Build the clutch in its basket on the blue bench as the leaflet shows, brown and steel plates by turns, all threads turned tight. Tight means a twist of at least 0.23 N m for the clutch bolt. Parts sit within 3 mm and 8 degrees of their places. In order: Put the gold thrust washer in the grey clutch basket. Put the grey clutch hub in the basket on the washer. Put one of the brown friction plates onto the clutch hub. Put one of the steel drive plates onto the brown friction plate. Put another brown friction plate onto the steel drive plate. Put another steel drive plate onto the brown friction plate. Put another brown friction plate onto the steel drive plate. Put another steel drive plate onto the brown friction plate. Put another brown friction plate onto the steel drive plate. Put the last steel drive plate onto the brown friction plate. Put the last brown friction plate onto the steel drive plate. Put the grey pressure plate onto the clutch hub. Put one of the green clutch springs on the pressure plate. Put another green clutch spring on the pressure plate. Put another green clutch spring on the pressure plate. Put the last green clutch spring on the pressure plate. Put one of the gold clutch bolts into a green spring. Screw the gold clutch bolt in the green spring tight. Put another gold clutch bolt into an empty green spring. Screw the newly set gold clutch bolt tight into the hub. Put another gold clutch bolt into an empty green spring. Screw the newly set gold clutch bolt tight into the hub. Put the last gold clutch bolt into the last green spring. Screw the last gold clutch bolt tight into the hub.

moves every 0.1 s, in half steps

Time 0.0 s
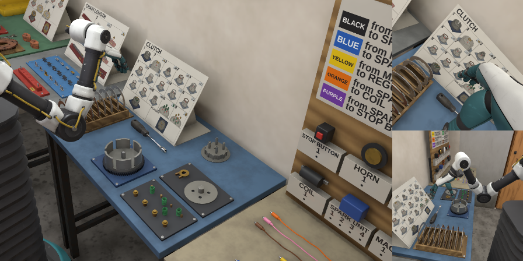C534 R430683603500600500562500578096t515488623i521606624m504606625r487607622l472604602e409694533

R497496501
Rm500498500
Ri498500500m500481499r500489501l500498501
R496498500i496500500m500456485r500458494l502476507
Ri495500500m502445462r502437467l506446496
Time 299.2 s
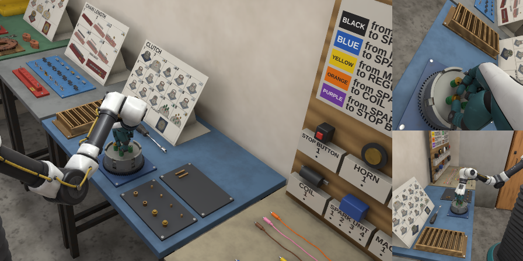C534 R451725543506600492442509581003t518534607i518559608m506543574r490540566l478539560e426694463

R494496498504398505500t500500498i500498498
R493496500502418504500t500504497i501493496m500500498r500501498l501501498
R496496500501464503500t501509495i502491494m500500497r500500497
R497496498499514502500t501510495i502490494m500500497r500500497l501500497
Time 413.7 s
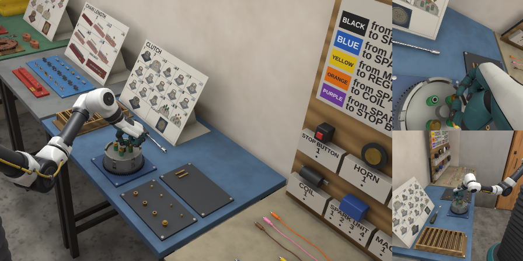C534 R458725548493600499598507516000t518536606i519557608m506544566r490542558l478541553e401699476

R497498498500502500500t500495502i500504500
hold
Rt500498500i500503500m500500503r500500502l500500502
Rm500500505r500499504l501499503
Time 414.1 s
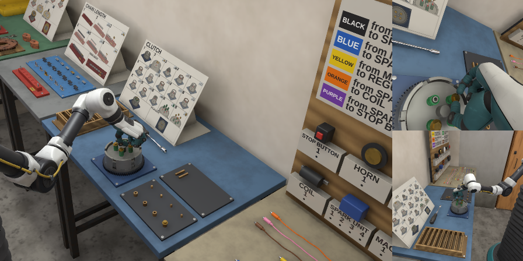C534 R458726548493600499598507516006t518532607i519561608m506544568r490542560l478540555e401699476

Ri499501500m500500506r500499505
Rr500498503l501499504
Rr500500502l501499502
Rm500500502r500500502l500500502
hold
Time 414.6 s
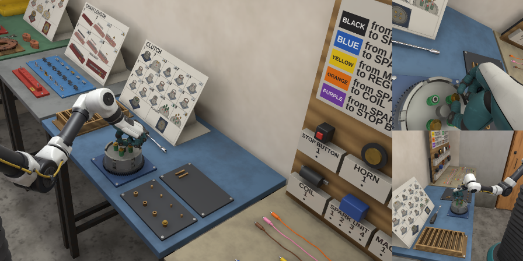C534 R458726548493600499598507516006t518532607i518562608m506543574r490540565l479539559e401699476

hold
R499496502500470500500l500500501
R499496502500438500500
R500496500500418500500
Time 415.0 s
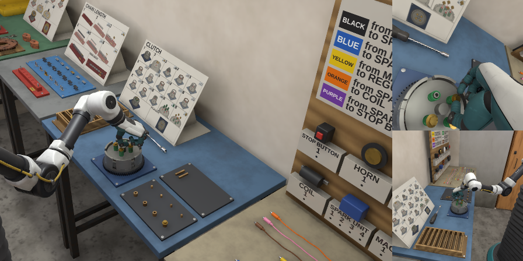C534 R458726548493600496590508543006t518532607i518562608m506543574r490540566l478539560e402700473

R500496500500408500500t500505499i501495500
R499496502500404500500
R496496502502404501500t500504500i501495500
R496496502502412501500t500498500i500495500
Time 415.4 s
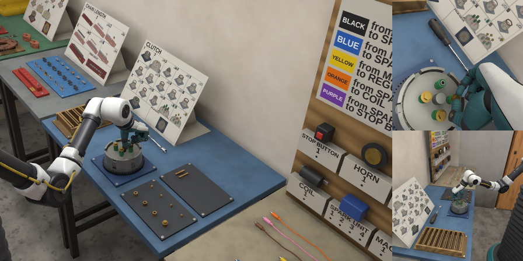C534 R458725549497600493542508590000t518535607i519557608m506543574r490540566l478539560e413701464

R499496502502430501500i499500500
R498498499502468501500t500502498i500497498m500500499r500500499l500500499
R497496498502508501500i501497497m500500497r500500497l501500497
R495496497500550500500t500505498i501495498
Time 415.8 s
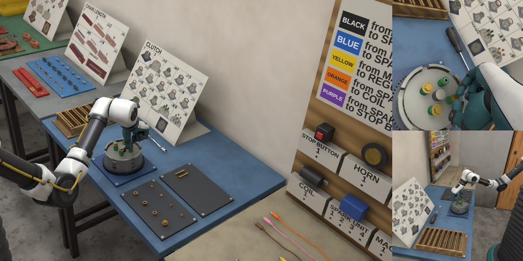C534 R459725549498600493530507595000t517535606i519556607m506543572r490540564l479539558e418699462

R497496498500580500500t501505498i501495498m500500497r500500497l501500497
R495498497500594500500t501506497i501494497m500500497r500500497
R496498495500598500500t501507497i501493497m500500497l500501498
R495498497498598499500t501508496i501493496m500500497r500501498l500501498
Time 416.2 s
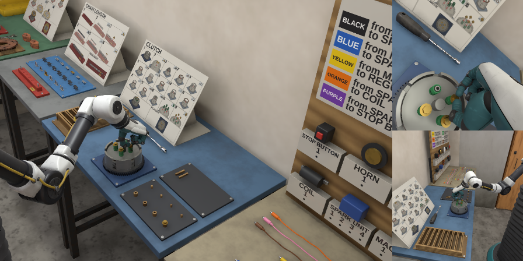C534 R458725548494600496582507557000t517535606i519555608m507544569r491540561l479540555e407701468

R495498497498600499500i501492496m500500497r499501498
R495498497498600499500t502509495i502491495l500501498
R494498498498594499500t502510495m500501498r500501498
R494498498498578499500
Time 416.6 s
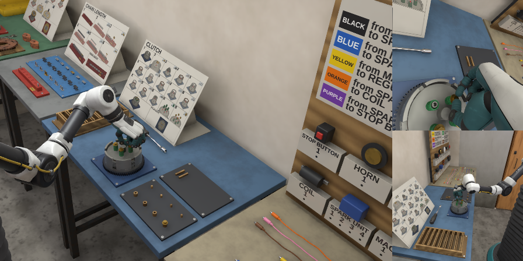C534 R458725548493600500599507492000t518535606i519555608m507544566r490542558l479541553e400696479

R494498498498558499500t501508496i501492496
R496498500498532499500t500503499i500497499m500499500
R496496500500512500500t500499500i500501500m500499501r499499501
Rt500496500i500503500l500500501
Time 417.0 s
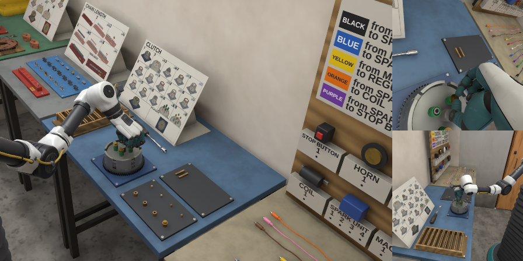C534 R458725548493600502596507472000t518535606i519556608m507544566r490541559l479541553e400693484

Rt500495502i499504500
Rt500498500
R498496499i499504500m500500503r500500502l500499502
Rm500500506r500500503l501498503
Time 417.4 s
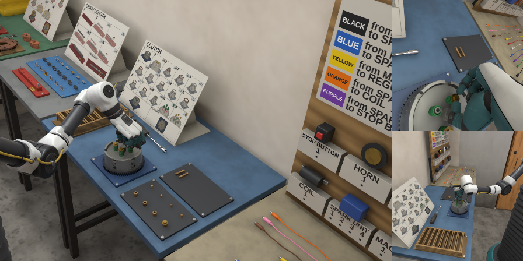C534 R458725548493600502596507472005t518532606i518561608m507543568r490541560l478540555e400693484

Rm500500506r500500504
Rm500500504r500501503l501499503
Rr500500502
Rm500500502r500500502l500500502
hold
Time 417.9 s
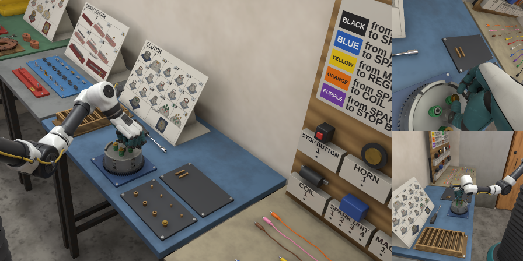C534 R458725548493600502596507472006t518532606i518562608m507543573r490541564l479539558e400692484

R498496499500494500500r500500502
R498498499500466500500l500500501
R498498499500434500500
R499498497501408498500
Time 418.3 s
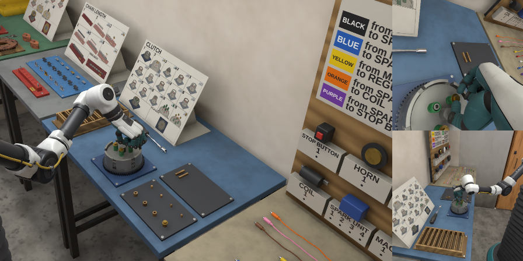C534 R458726548493600500600507496006t518532606i518562608m507543574r490541566l478539560e400696480

R500496500501394498500
R499496502500390500500
R498496503502390501500
R498496503502388501500
